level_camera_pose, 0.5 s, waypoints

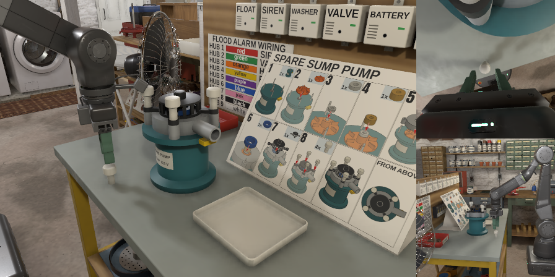R -224 318 638, 0 100 0, 40 0 -92, 44. Base. Camera 396, 0 41 91, 100 1 0
R444580410500600500540500408044 B500500500

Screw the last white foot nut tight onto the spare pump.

R444589410
